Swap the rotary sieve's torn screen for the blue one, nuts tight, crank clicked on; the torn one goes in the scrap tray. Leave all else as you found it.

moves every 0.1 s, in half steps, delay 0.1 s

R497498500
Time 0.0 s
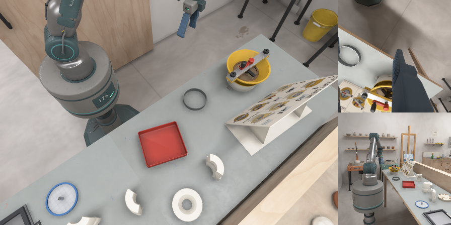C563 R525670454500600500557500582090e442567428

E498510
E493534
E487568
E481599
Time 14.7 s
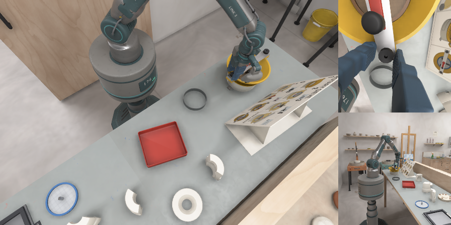C563 R574694397500600500514500401036e502570419

R494498502500526500500
R498496498
hold
hold
R504496500500448500500
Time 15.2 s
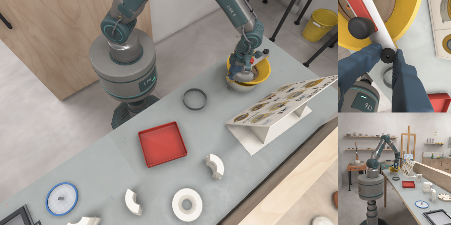C563 R573694398500600500493500400026e502570419

R510496501500400500500
R512496505500380500500
R510496507500380500500
R509496509500380500500
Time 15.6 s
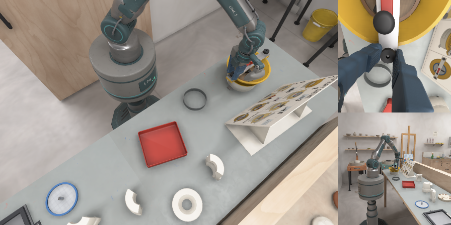C563 R575694398500600500549500413026e503570420

R506496511500380500500
R502496513502380499500
R499496513502380499500
R496496515500378500500
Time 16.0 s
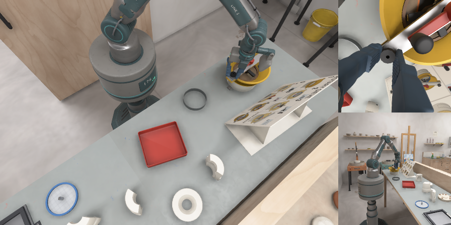C563 R577694400500600500599500484026e504571421

R493496514500380500500
R490496512500380500500
R487496511500380500500
R485496508500380500500
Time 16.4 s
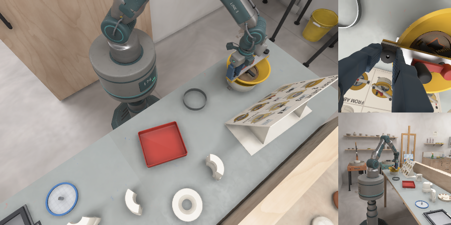C563 R576694403500600500574500567026e503570422

R483496504500380500500
R481496501498380501500
R482496499498380500500
R482496495498380502500
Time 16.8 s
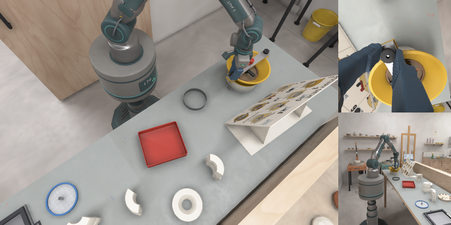C563 R574694404500600500493500600026e501569422

R484496491498380501500
R486496488497380501500
R488496487497380500500
R492496486497380500500
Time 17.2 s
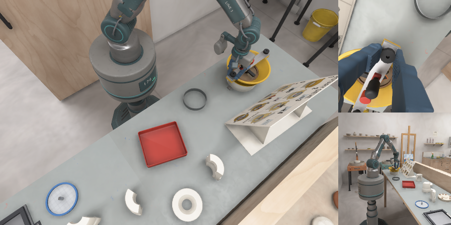C563 R571694403500600501418500557026e500568422

R496496484497380499500
R499496484498380498500
R501496484498380498500
R504496487499380498500
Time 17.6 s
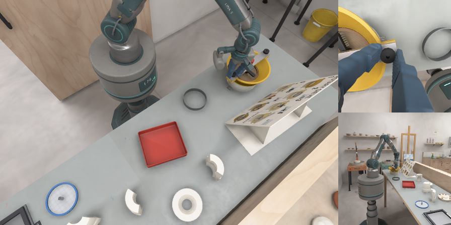C563 R571694400499600500404500471026e500568421

R507496488499388497510
R504496493500430497500
R500496497499474498500
hold
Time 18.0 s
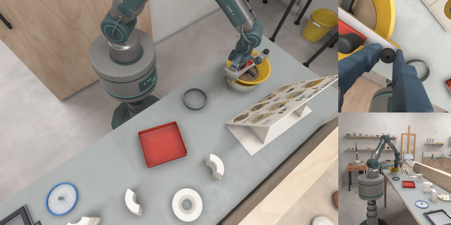C563 R572694398499600500449500414032e501569420

R498498501499510498500
R491496501501552497500
R484496505502596499500
R485496510500616500500
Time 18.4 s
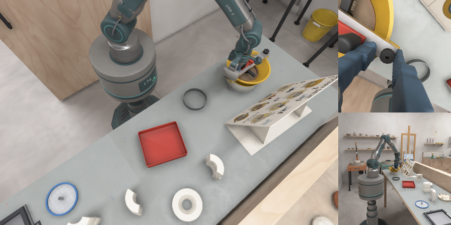C563 R572694398500600500438500422036e500568420

R489496514500620500500
R494498517502620501500
R498498518502620500500
R502498516500620500500
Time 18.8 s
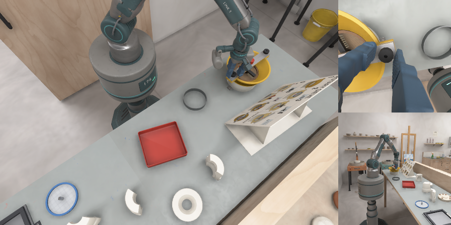C563 R570693401500600500400500498036e499567421

R505496515500620500500
R509498514502622499500
R510498510502622499500
R513498506502620501500
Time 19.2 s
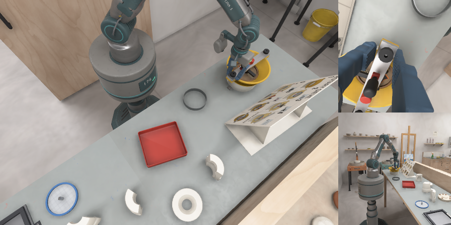C563 R571693404500600499436500577036e500568423

R513496504502620501500
R515498499500620500500
R514496496500620498500
R510498492500620498500
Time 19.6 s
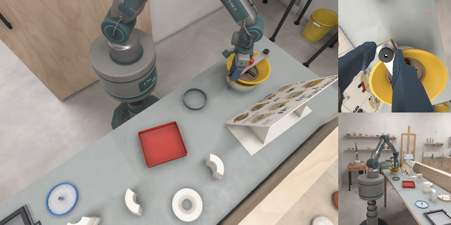C563 R575693405499600500520500598036e502569423

R510496489500620500500
R507498487502620499500
R505498484501620498500
R500496482500620500500
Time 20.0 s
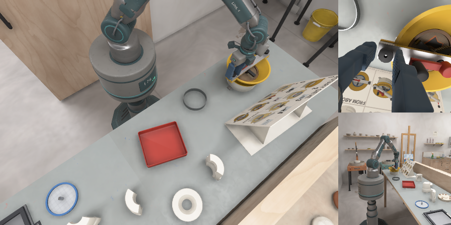C563 R577694403499600500589500545036e504571422

R496496483500620500500
R492498484500620500500
R488498484500620500500
R486498489500620500500
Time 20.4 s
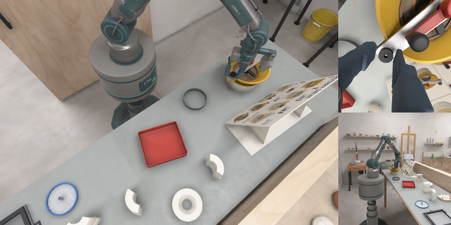C563 R578693399500600501591501459036e504571420

R482500494500612500464
R487498497499570502500
R494498499497526501500
R497498501
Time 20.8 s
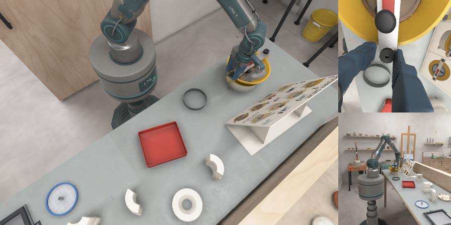C563 R575694397500600501539501408031e503570419

hold
hold
hold
hold
R503498503501448498500
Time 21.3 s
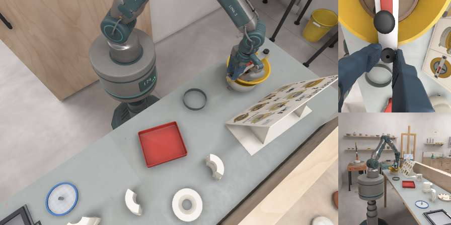C563 R575694398500600500537500407026e503570420

R509498505501398498500
R509498509500380500500
R505498512500380500500
R502498513500380500500
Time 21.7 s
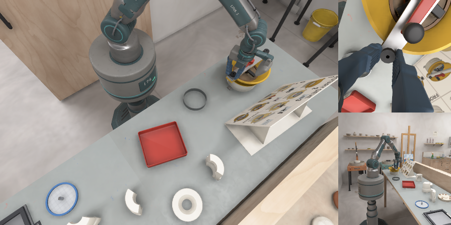C563 R577694399500600499588500453026e503571420

R499498513502380499500
R496498515502380500500
R493498514502380500500
R490498512500380500500
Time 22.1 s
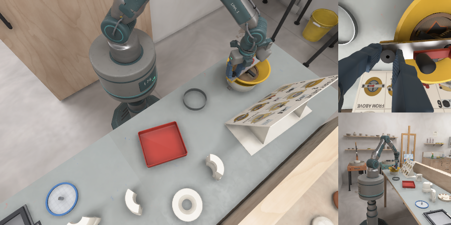C563 R577694402500600500592500539026e504570421

R487498511500380500500
R485498508500380500500
R483498504501380502500
R483498501499380503500
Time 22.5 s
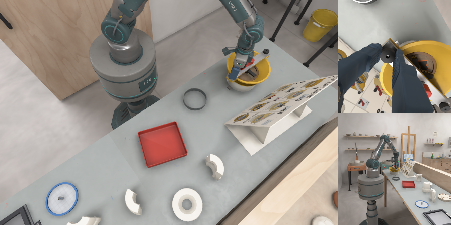C563 R575694404501600500527500596026e502569422

R481498497498380500500
R482498495498380500500
R484498491498380501500
R486498488497380501500
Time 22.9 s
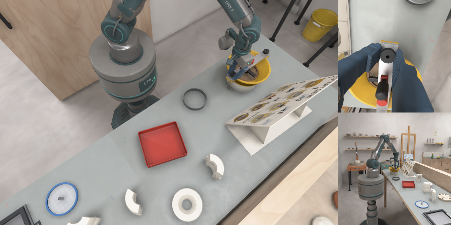C563 R572694404501600501442500581026e500568422

R488498487497380500500
R492498486497380500500
R496498484497380499500
R499498484498380498500
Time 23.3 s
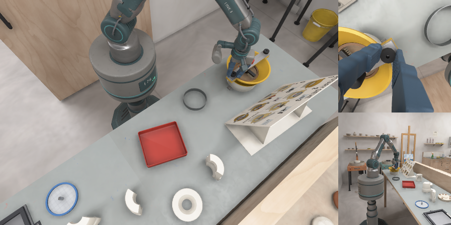C563 R570694401500600501400500505026e500568421

R501498484496380498500
R506498487497380497500
R507498488499388497510
R504498493500428497500
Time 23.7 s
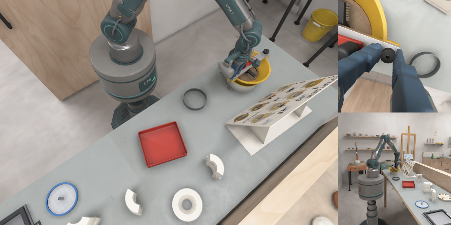C563 R571694399499600500433500426026e500569420

hold
hold
R497496499499510498500
R492494502500550500500
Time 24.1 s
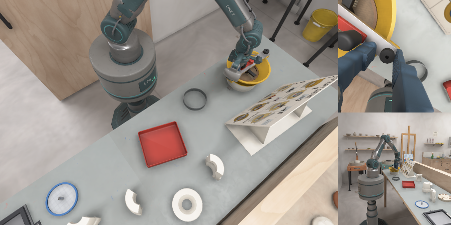C563 R572694398500600500450500414036e501569420

R484494505500594500500
R485496510500616500500
R489496514500620500500
R494498517500620500500
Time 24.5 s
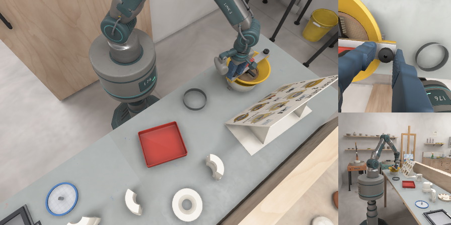C563 R570693399500600500406500465036e499568420

R498498518500620500500
R502498516502622500500
R505498515502622500500
R509498514500620500500
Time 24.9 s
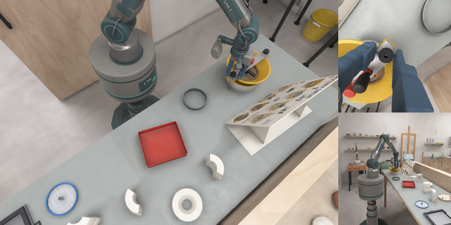C563 R570693403500600500414500552036e499567422

R511498511500620500500
R512498507501620498500
R513496502503620499500
R515496499502620500500
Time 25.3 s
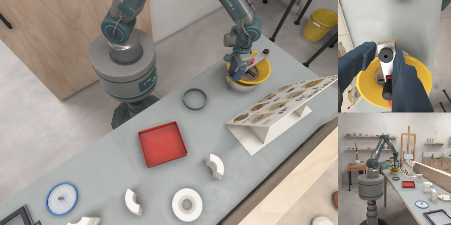C563 R573693405500600500487500599036e501568423

R514496496500620500500
R513498493500620500500
R510498489500620500500
R506498485500620500500
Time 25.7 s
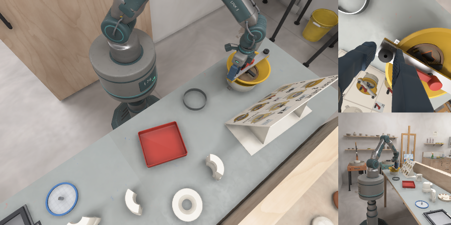C563 R577693404499600500569500572036e503570422

R504496483498620499500
R500496482499620497500
R496498483500620498500
R492498484500620500500
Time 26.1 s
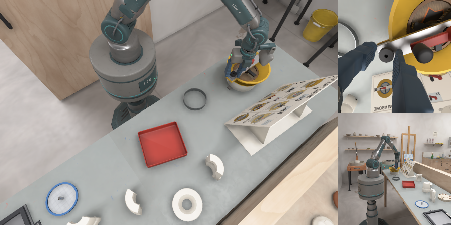C563 R578693400500600500600500491036e504571421

R491498486500620500500
R486498489500620500500
R482498493500612500464
R487498497500570500500
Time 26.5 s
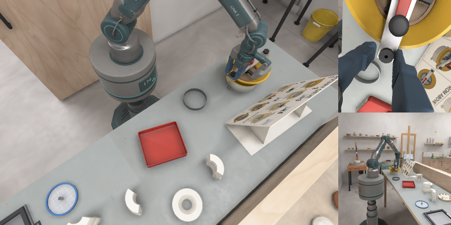C563 R576693398500600501556501417036e503571419

R493498501500526500500
hold
hold
hold
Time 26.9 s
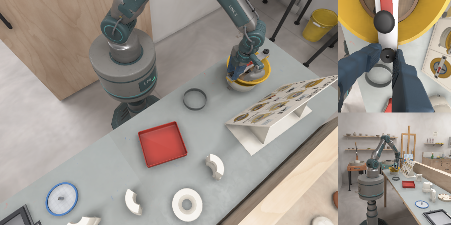C563 R575694398500600500537500407026e502570419

hold
hold
R503498503500450500500
R508498507500400500500
R508498511500380500500
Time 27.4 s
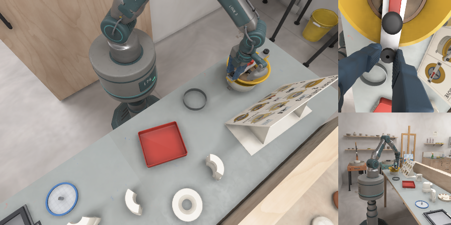C563 R576694398500600500559500419026e503570420

R505498512500380500500
R502498513502380499500
R499498513502380499500
R496498513500380500500
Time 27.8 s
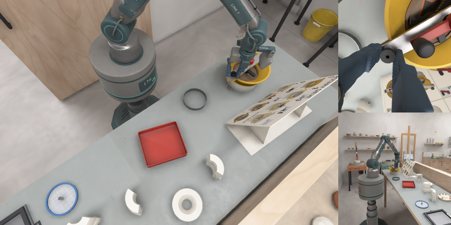C563 R577693401500600500600500496026e504571421

R493498514500380500500
R488498511500380500500
R488498509502380501500
R485498508501380501500
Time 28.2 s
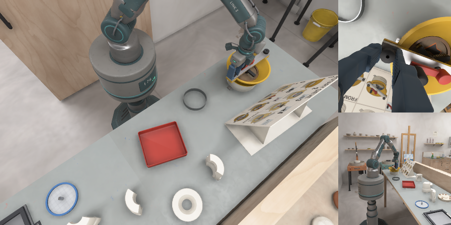C563 R576693403500600500566500575026e503570422

R483498504500380500500
R483498501500380500500
R483498497498380500500
R482498495498380500500
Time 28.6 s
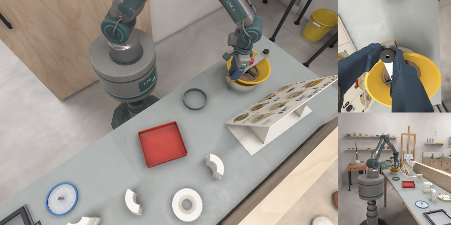C563 R573693404500600500482500598026e501569422

R484498491498380501500
R486498488497380501500
R489498488497380500500
R492498486497380500500
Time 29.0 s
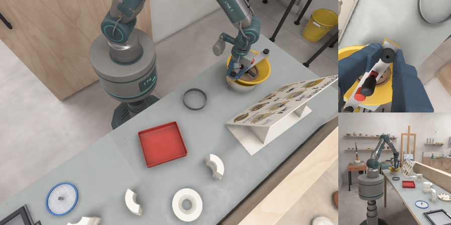C563 R571693403500600501412500548026e500568422

R496498484497380499500
R499498484498380498500
R503498486498380498500
R506498487499380498500
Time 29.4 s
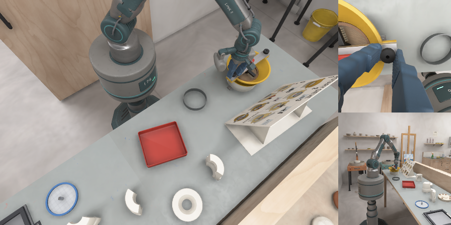C563 R571693400499600501408500461026e500568421

R506498489499388497510
R504498493500428497500
hold
hold
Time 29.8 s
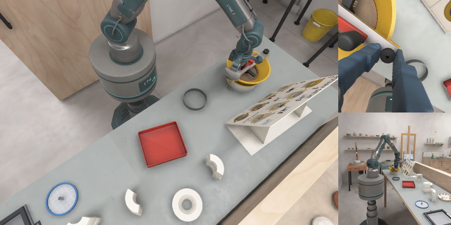C563 R572693398499600500451500413034e501569420

R497496502499510498500
R490496503499550498500
R484494505500594500500
R485494510500618500500
